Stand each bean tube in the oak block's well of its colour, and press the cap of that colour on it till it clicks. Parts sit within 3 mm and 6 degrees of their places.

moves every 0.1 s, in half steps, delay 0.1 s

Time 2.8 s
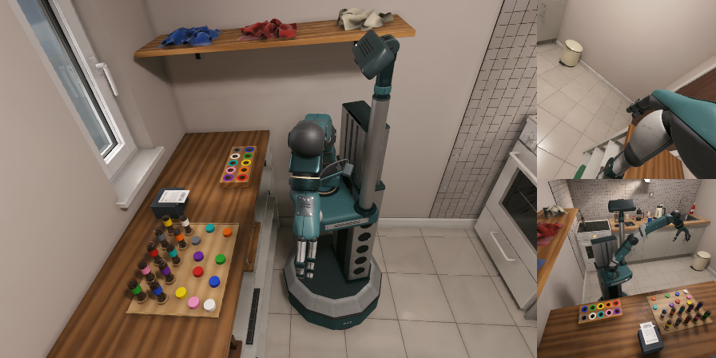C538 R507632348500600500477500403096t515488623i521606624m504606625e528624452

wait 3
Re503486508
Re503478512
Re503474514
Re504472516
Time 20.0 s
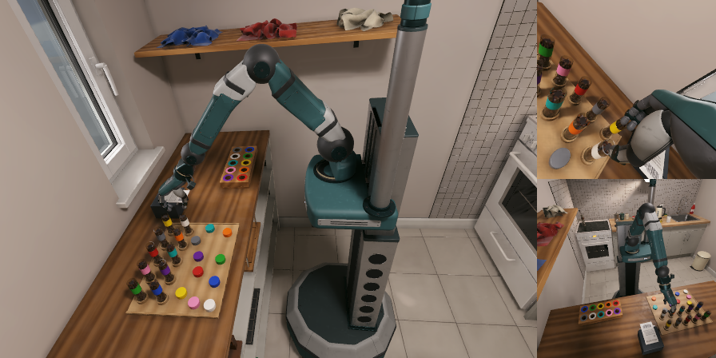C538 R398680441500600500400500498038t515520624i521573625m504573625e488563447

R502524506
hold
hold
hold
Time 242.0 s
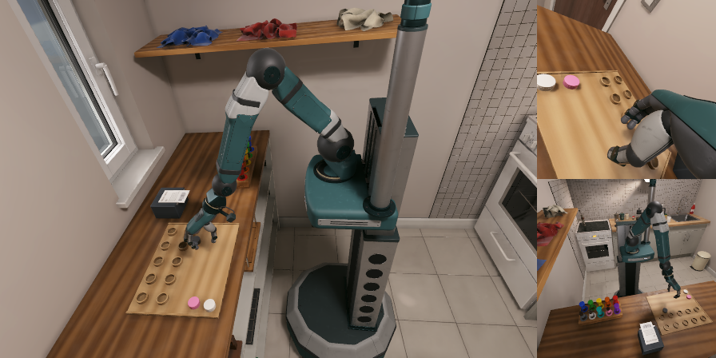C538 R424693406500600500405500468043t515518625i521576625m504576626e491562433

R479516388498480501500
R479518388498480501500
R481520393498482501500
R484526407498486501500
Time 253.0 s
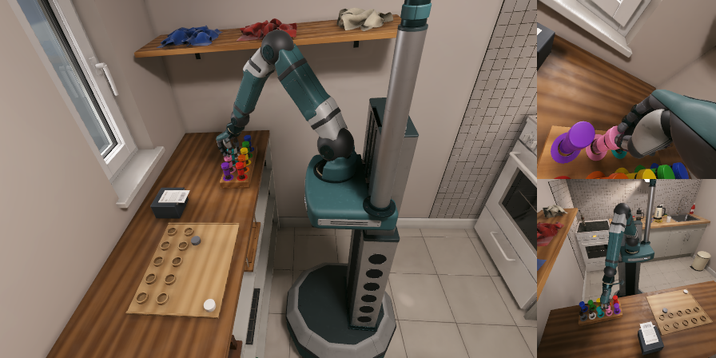C538 R433685531500600500422500563006t515537623i521557624m504559624e500563481

R502522499t500495502i500504501m500502501
R502528499
R502530499t499494502i500505502
R502532499t499493502i500506502m500503502
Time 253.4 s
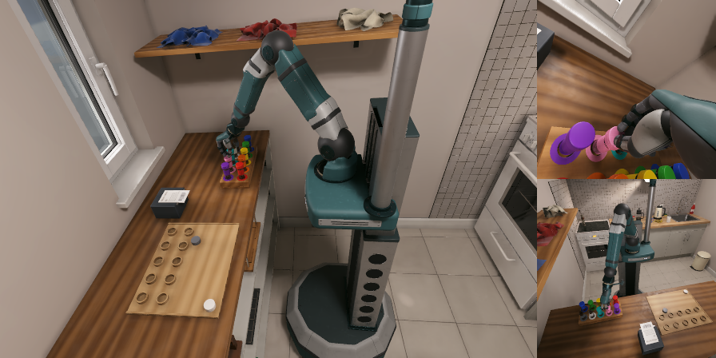C538 R433686530499600501423499563006t515537623i521557624m504559624e499563481

hold
Rt499492502i500507502
Rt499491502m500504502
Ri501508503m500504503
R502530499t500484502i501515502m500511502
R504514499t500471501i500528501m500518502
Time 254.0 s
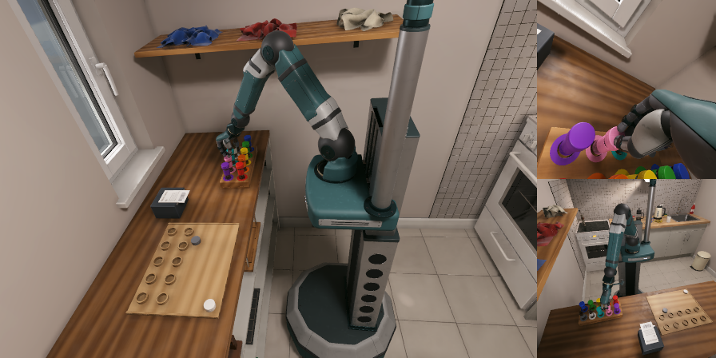C538 R433686530499600501423499563007t515536623i521557625m504559624e499564481

R503496497t500467501i500532500m500521502
R500474485499498498500t500473499i500515499m500515500
R501454465500494500500t500499499i500497499m500503499
R502464435500488500500t500510500i500491500m500498499
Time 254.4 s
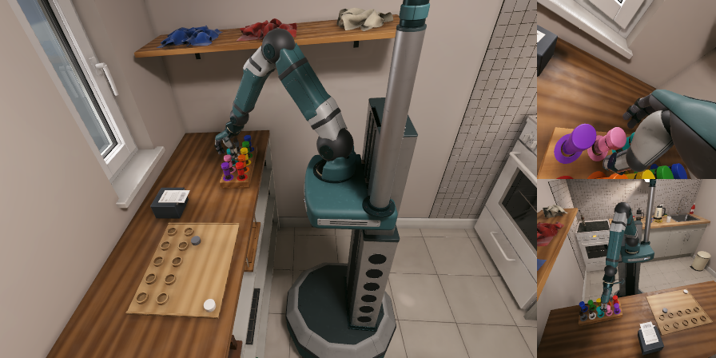C538 R433682528500600500422500562064t515504624i521585625m504580626e501562479

R499484410500484500500t500512500
R496498398500480500500t500507500m500498500
R496506392500478500500
R497512389498478501500i500499500
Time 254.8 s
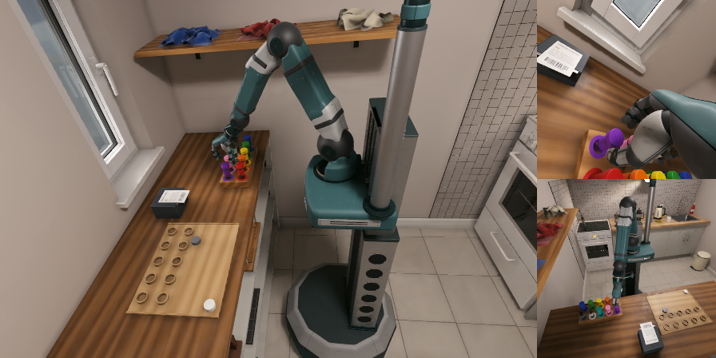C538 R433679509500600501414500551046t515516624i521577625m504577625e505556470

R497516389498478501500
R497516389497476499500
R494516388499474498500
R494516388498474501500
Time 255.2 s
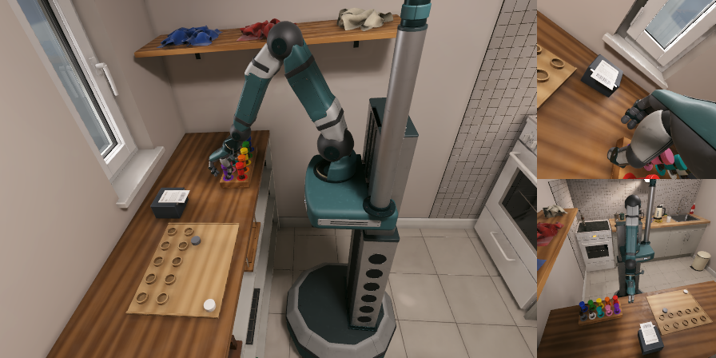C538 R433682485500600501407500535045t515517624i521576625m504577625e505554463

R496516387498474501500
R496514387498472501500
R495514386498472501500
R495516386498472501500
